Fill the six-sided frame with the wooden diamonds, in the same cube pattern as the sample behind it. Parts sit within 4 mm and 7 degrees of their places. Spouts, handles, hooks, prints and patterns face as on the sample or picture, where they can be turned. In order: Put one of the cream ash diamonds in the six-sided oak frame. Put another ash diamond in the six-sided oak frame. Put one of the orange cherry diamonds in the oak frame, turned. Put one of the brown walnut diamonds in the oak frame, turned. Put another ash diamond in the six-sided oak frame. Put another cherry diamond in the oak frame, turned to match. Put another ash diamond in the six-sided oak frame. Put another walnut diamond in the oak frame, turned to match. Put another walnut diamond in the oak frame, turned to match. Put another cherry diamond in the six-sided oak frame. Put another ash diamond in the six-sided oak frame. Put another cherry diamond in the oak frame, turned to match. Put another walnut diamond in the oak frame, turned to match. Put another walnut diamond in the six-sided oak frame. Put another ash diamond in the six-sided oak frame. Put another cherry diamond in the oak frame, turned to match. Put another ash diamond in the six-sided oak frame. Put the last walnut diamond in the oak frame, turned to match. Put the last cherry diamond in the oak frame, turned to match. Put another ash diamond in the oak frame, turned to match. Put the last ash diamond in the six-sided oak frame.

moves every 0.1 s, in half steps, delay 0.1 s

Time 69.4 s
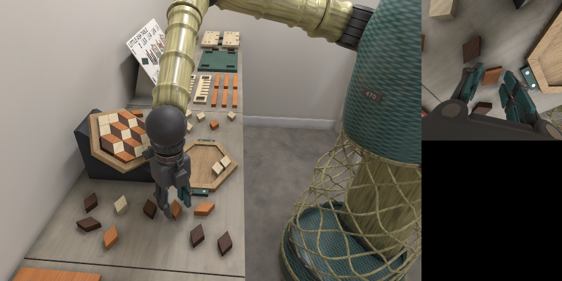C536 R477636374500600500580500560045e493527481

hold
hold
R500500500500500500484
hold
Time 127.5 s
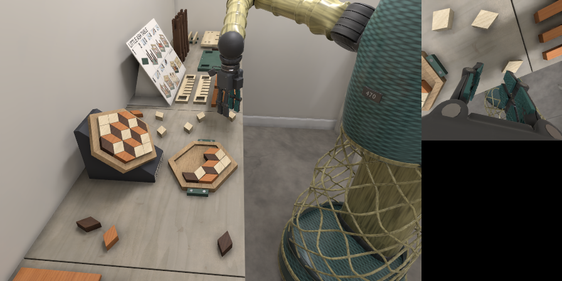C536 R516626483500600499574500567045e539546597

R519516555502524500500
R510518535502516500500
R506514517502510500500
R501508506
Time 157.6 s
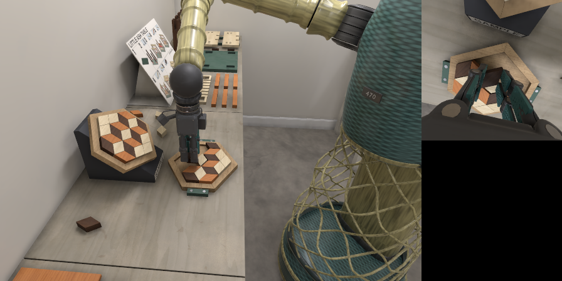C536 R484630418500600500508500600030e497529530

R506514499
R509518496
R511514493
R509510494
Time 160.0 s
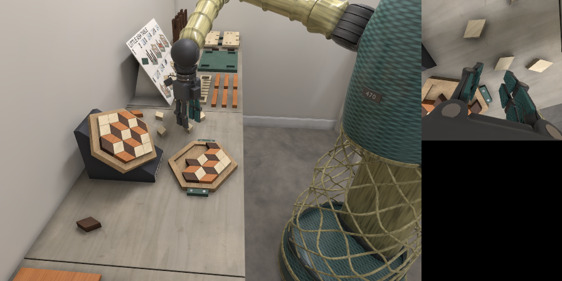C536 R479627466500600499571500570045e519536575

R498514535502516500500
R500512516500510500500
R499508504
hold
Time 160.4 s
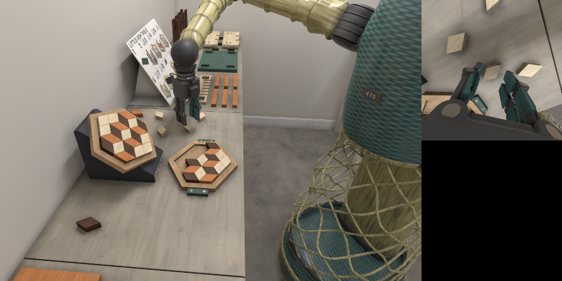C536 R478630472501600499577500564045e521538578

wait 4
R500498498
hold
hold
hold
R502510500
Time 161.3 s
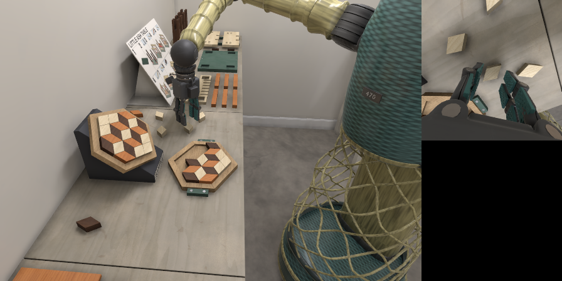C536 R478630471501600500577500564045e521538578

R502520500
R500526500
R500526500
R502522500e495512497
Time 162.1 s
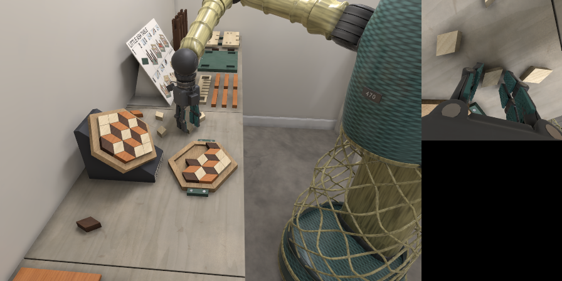C536 R478637472501600500577500564045e520540577

R500498498500500500484
hold
R502500500
R502500500
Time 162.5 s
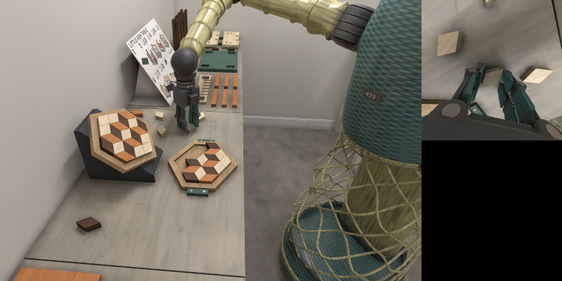C536 R478637471501600499577500564031e520540577

hold
hold
R501484496502500500490
R504466489500502500490
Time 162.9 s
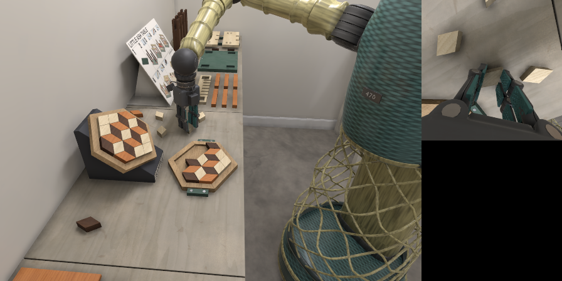C536 R478637471501600500577500564030e520540577

R513446466500508500490
R526440443500514500500
R533456420502516500500
R536480409500518500500e455474432
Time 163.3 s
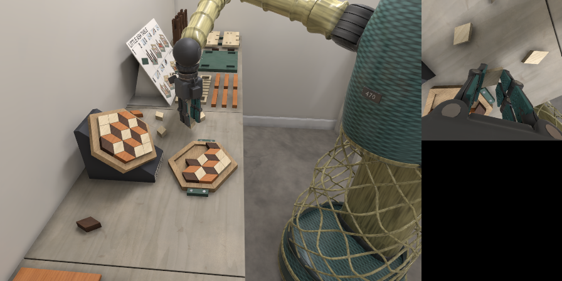C536 R481626463500600500581500559030e518535574

R537494405500518500500e452480425
R538500407498516500500
R535510420498514500500
R529516438500512500500
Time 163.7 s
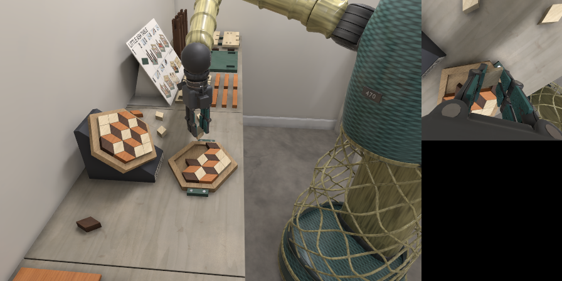C536 R491625441500600500588500547030e507529554

R516520461500508498500
R506518482498504499500
R503512495498502500500
hold
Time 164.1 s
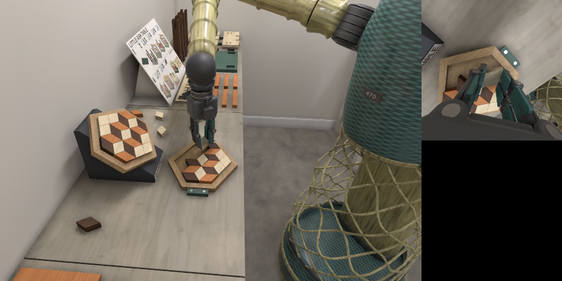C536 R493629436501600500590499543030e504529548

hold
hold
R502506500
R501514498
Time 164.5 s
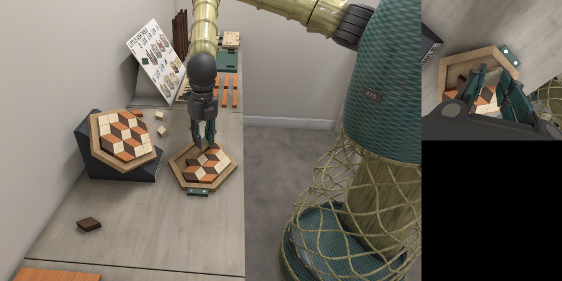C536 R493630436500600500590500543030e503529548

R505512495
R507508494
R505504497
R504504499
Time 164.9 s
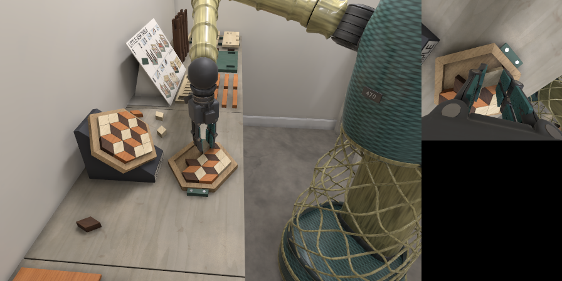C536 R494632435500600500590500543030e503530547

R502506500
R500510500502500500515
hold
hold
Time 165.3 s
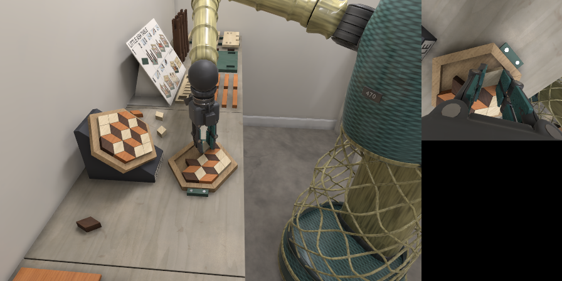C536 R494633435500600501590499543036e502530546

hold
hold
hold
R495484505
R485470514498498500500
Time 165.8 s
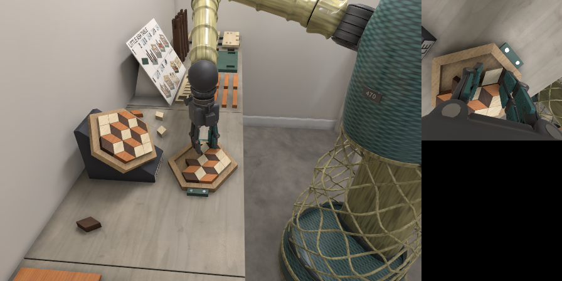C536 R494633435501600501590499543045e503530547

R461466534498494500500
R435472554500490500500e526504551
R417484565500490500500e526512551
R413496566500490500500e520520541
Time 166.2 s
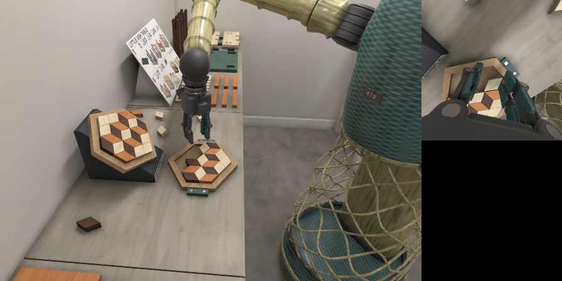C536 R486627442500600500588500547045e506529554

R409500560502490501500
R408500556502490501500
R404498555500490500500
R406500553500490500500
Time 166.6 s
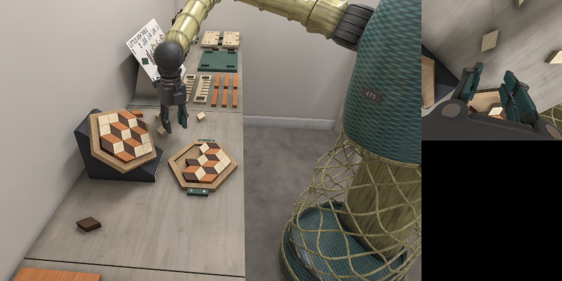C536 R465627455501600500584499553045e510533561

R404500553500490502500
R405500551500490502500
R407498550500490502500
R409500550500492502500
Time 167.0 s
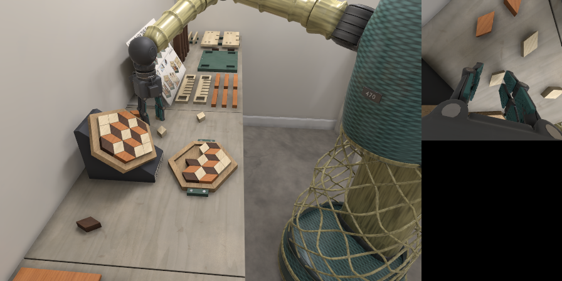C536 R442627468501600499580499561045e509535561

R420506545500492502500
R437512537502492501500
R462514521
R482514510500498502500
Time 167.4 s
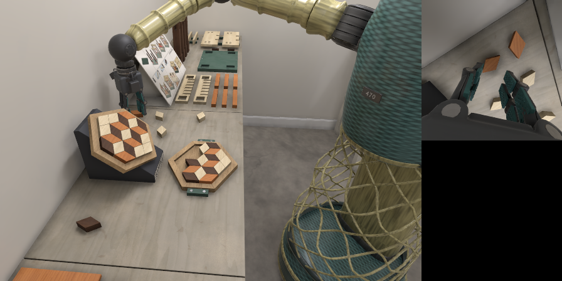C536 R427628477502600500576499565045e508537559

R495508503
R498502500
R500498498500500502500
hold
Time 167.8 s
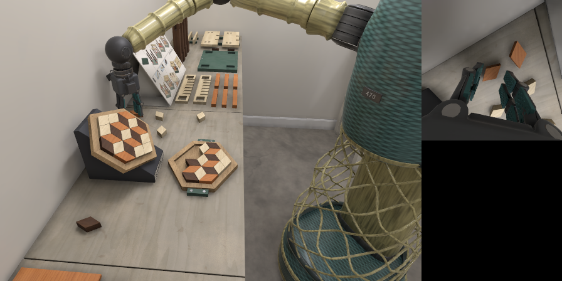C536 R424630478501600499576499565045e507538558

R501500498
R502510500
R500520500e498514500
R500526500
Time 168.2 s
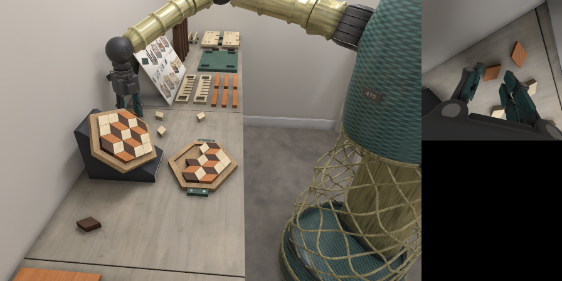C536 R424631478501600500576500566045e507538558

R500528500
R501522498
R501512498
hold
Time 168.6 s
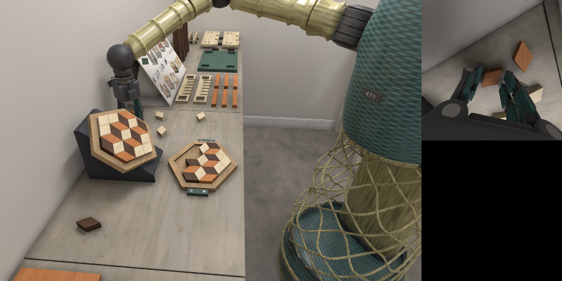C536 R424637478501600500576500565045e506541558

hold
R501498498500500500484
hold
hold
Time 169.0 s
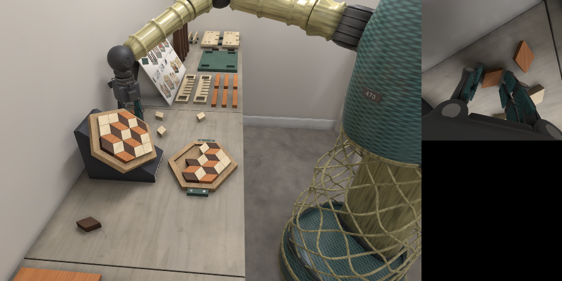C536 R424637478501600500576500565035e506541558

hold
hold
hold
R502482500500500500490
R505462497500504500490
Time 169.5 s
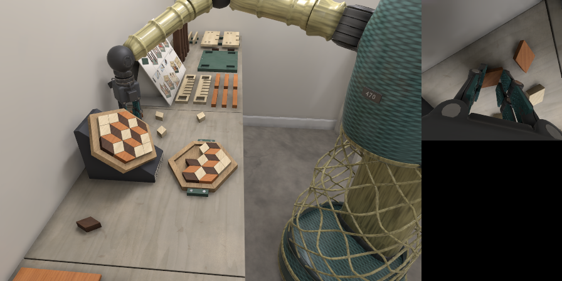C536 R424637478501600500576500565030e506541557

R514440489500516500490
R526426481500528500500
R541422472500534500500
R551430465500536500500
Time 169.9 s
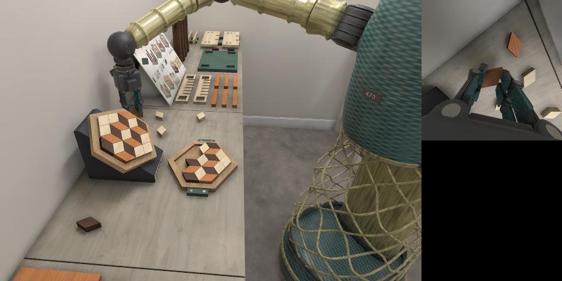C536 R430622475500600499586500551030e509534561

R562442457502536500500
R567454452501534498500
R572466446500534498500
R573478442498536499500
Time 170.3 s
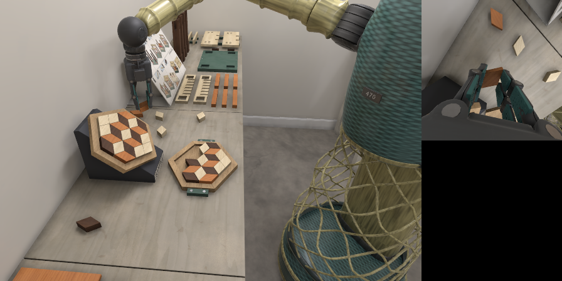C536 R442612467500600500595500530030e511529562

R574490440500536498500e495490489
R572496438500534498500
R571500436500534500500
R571500434500536500500
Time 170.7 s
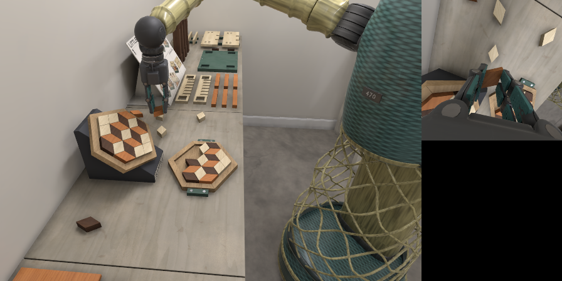C536 R458610454500600500600500503030e511526559

R570500432500536498500
R566504431498534499500
R562514432498534499500
R558528433500536500500
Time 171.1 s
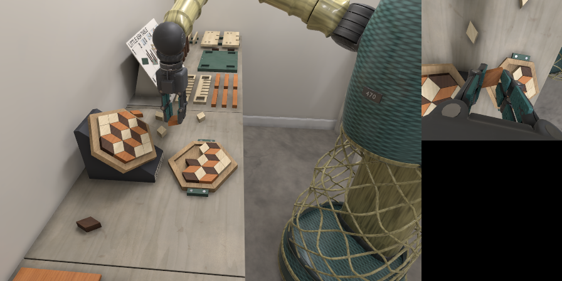C536 R473611440500600500597500477030e508521552

R551544439500534500500
R543558449500534500500
R529562465498530499500e478518460
R517556477498524500500e482526475
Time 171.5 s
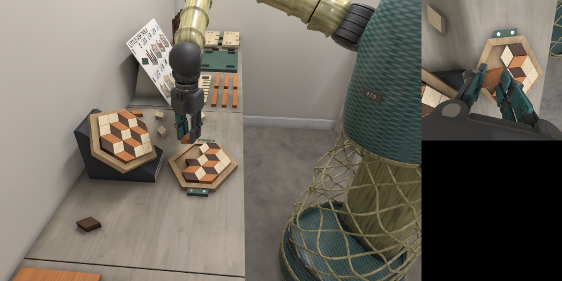C536 R484623427500600500587500451030e502520537

R508542490498516500500e489520486
R503526497500510500500
hold
hold
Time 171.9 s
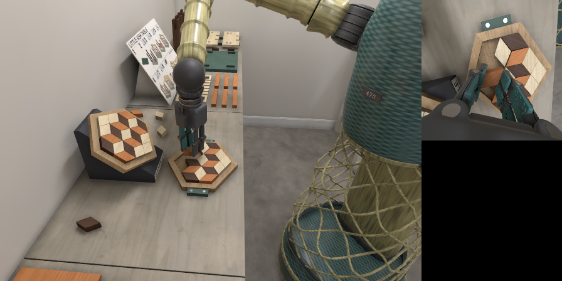C536 R485629426500600500582500443030e500523535

hold
R500500500
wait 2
R500506500
R501514498
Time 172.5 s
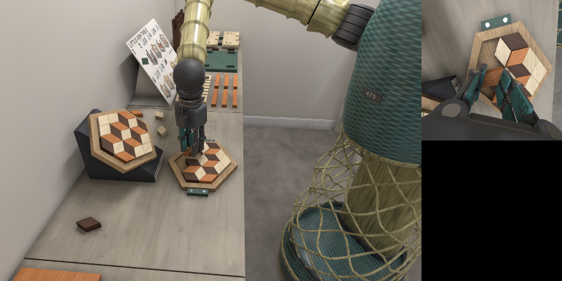C536 R485629426500600500582500443030e500523535

R505518495
R508518492
R511512493
R507504494500500500515
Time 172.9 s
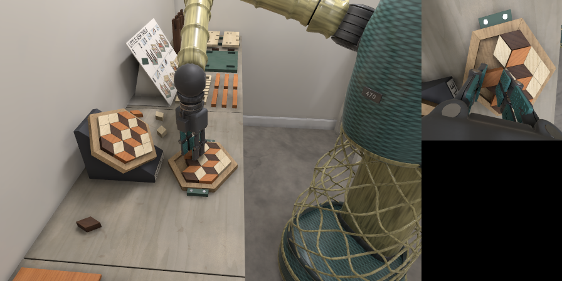C536 R486633425500600500582500443030e499524533

R503500497
hold
hold
hold
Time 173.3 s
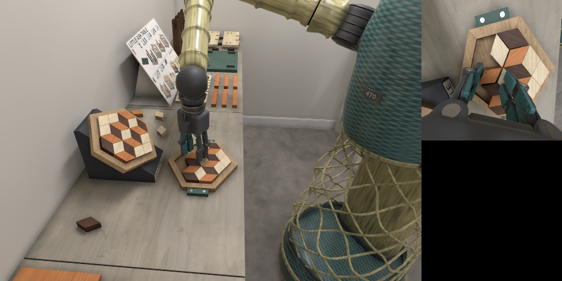C536 R487634424500600500582500443045e499524532

hold
R501486506500496500500
R502472516500490500500
R503464540500480500500
R505468567500472500500
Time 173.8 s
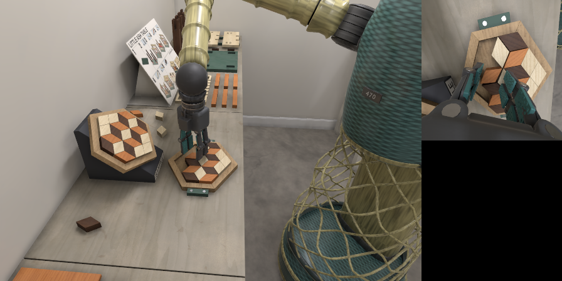C536 R487631426500600500584500446045e500523535

R505480583500466500500
R505492591500464500500
R505498591500466500500e545526594
R505498591502466500500e549528593
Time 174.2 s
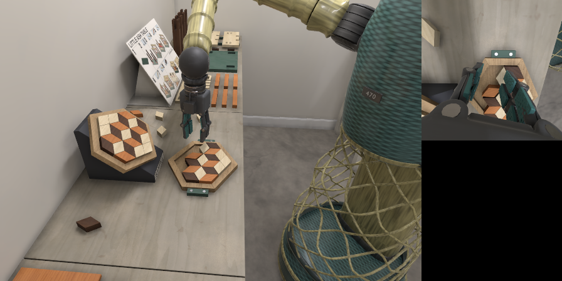C536 R487626443500600499595500468045e507524553

R505500591502464500500e551530587
R504500589502464500500
R505498591502466500500
R506500589502466500500
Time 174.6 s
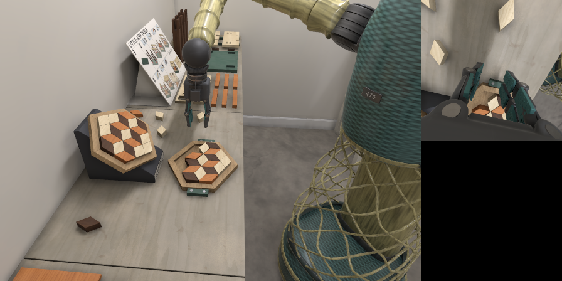C536 R488626465500600499600500498045e522533578

R506500589502466500500
R504502585500466500500
R503508575500470500500
R504516561502476500500
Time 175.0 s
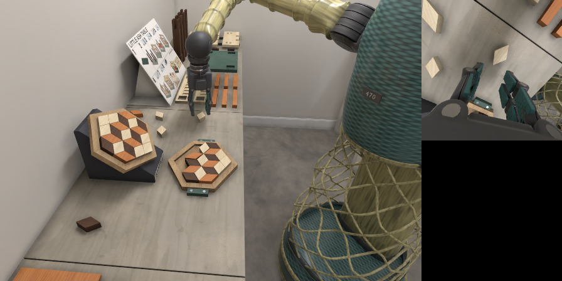C536 R489626482500600499598500520045e533540591

R502518534502484500500
R501516514502490500500
R501508504
hold
